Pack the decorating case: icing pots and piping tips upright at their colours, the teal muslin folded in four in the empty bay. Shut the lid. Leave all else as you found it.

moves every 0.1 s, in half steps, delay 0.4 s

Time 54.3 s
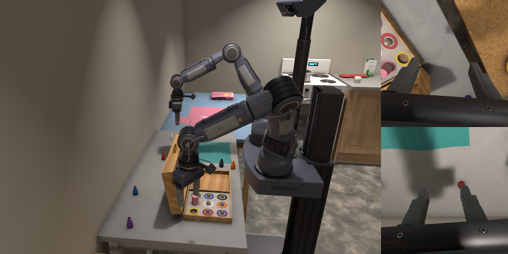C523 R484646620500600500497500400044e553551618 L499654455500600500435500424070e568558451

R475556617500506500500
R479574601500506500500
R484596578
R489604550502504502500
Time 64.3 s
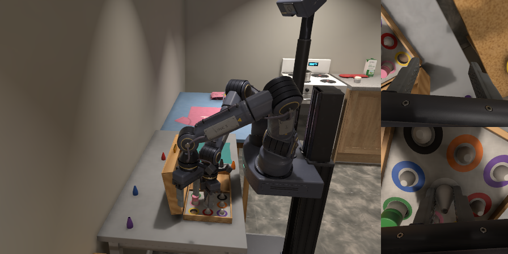C523 R521692499500600500540500408030e553580547 L499654455500600500435500424070e568558451

L431430530500480500500e458516501
R502500502 L407446552500472500500e426530502
L402464575500472500500
R502484502 L410476592500474500500
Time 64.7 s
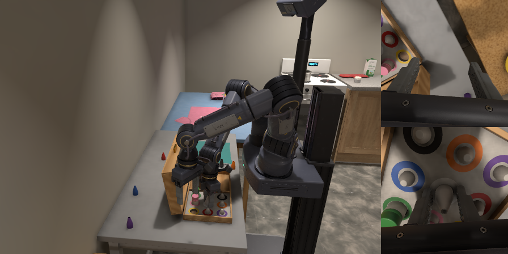C523 R521692499500600500540500408033e553580547 L498650455500600500435500424070e569557452

R502460502 L415480602500478500500
R504436506500500500536 L419482606500480502500
R504420512 L421486608498480502500
R507420538 L423488610498478502500
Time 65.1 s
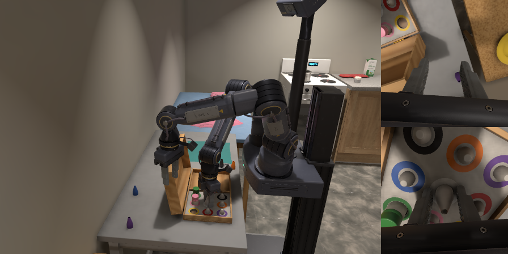C523 R521692499500600500540500408033e553580547 L481639465501600500448500414044e556561454

R512434578 L425488610500476500500e414546576
R517450612 L425498610500474500500
R519464626 L425516608500472502500
R519470628 L433544598500476502500
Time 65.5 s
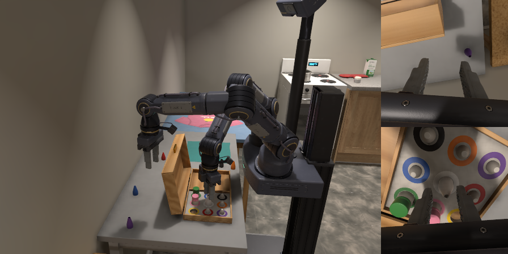C523 R521680500500600500540500408033e556573551 L463635487501600500463500407044e537568464

R519474628 L446578577500484502500
R519476626 L463606551500492502500
R519476626 L479622529
R519474626 L492628512
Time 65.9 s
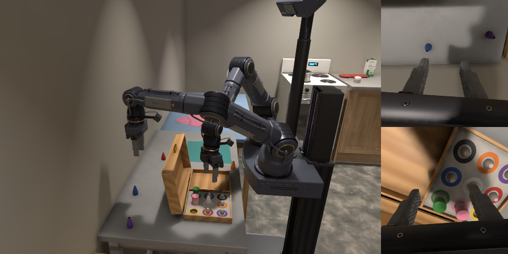C523 R524669520500600500540500408069e559557566 L447636510501600500481500402044e520578483

R519474626 L500628502e482564488
R519476626 L502612500
R517476626 L502584500
R517476624 L502548500
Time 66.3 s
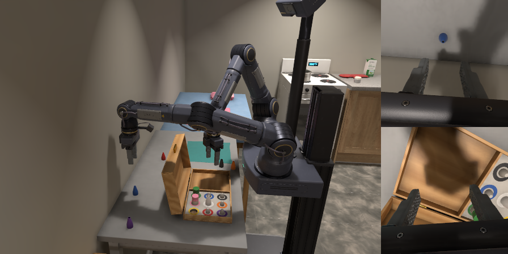C523 R528664546500600500540500408069e563546585 L438656522501600500489500401044e511592495

R517476620 L502520500
R517478608
R512484580 L502496500
R507490548
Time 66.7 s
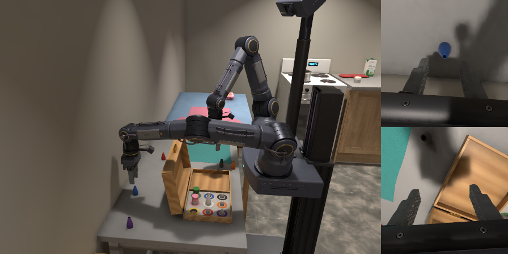C523 R532659573500600500540500408069e572540605 L438680523501600500488500401044e508603493

R505496520
R502498504
hold
hold
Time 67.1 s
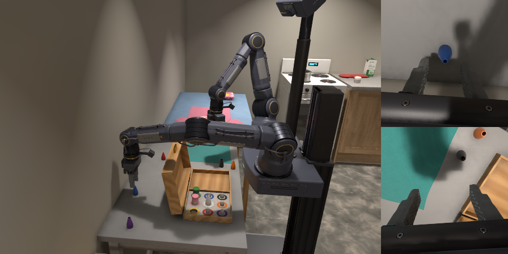C523 R535655595500600499540500408069e582538620 L438683523500600500488500401044e508604493

hold
hold
R500500498
hold
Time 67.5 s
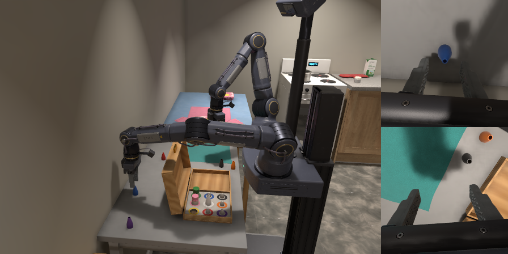C523 R536654597500600500540500408069e584538621 L438683523500600500488500401044e508604493

hold
hold
L504520500
L506540498
L506552498
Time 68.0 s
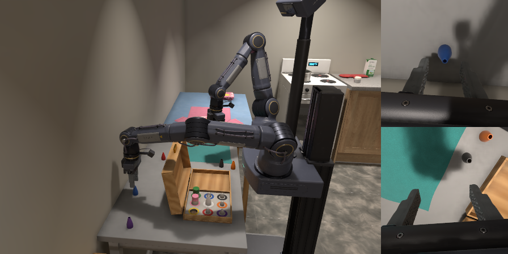C523 R535654597500600500540500408069e583538621 L438683523500600500488500401044e508604493

L502546500
L502538502
L502528500
L502514500
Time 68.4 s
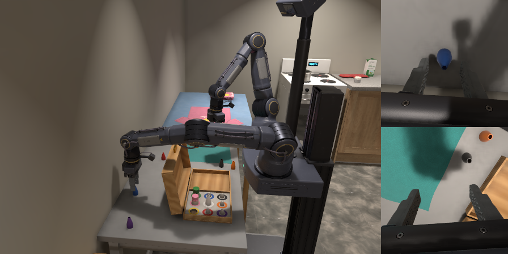C523 R535654597500600500540500408069e583538621 L439688522500600500488500401044e508606493

L502504500
hold
L502498500500500500476
hold
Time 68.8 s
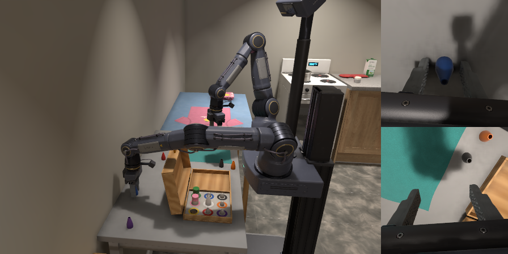C523 R535654597500600500540500408069e583538621 L439696522501600500488500401044e507611494

hold
hold
hold
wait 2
L502498500500500500494
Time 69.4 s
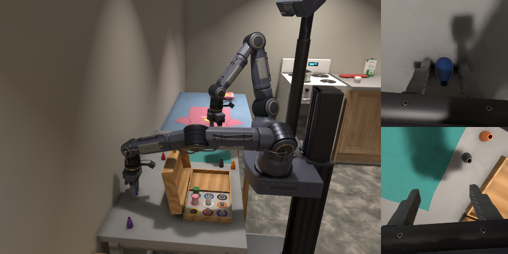C523 R535654597500600500540500408069e583538621 L438696522501600500488500401031e507612494

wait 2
L504476500
L504450500
L502420500
L502404500
L502386500e512448496
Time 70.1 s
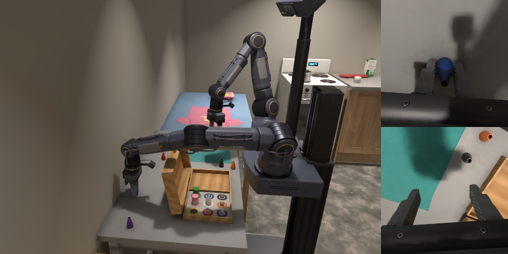C523 R535654597500600500540500408069e583538621 L438696522501600500488500401024e507612494

L504380502e512452500
L502376502
L504380500
R502498500 L514378498
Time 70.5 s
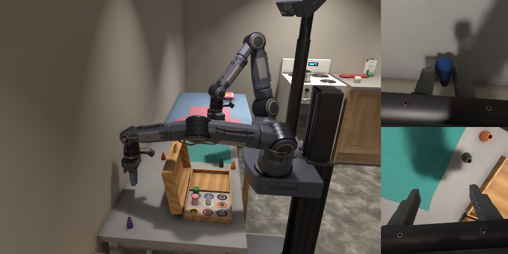C523 R535654597500600500540500408069e583538621 L438679522500600500488500401024e508603493

L530384497
L556402495
L580418490e553424445
L596446487e562428432
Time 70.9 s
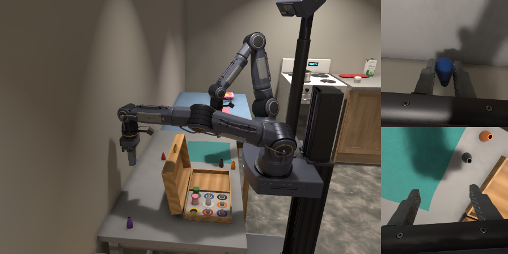C523 R535654597500600500540500408069e583538621 L439653522501600500488500401024e511592494

L604466489e568434436
L588486492e557452452
L564496494
L534502497
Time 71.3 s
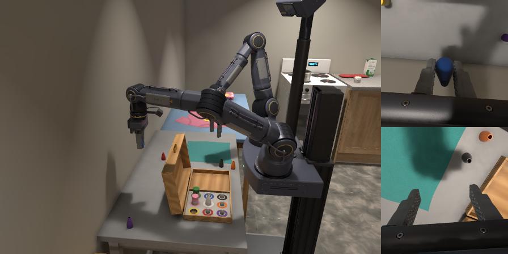C523 R535654597500600500540500408069e583538621 L451634521500600500488500401024e520577487

hold
hold
hold
L516472498
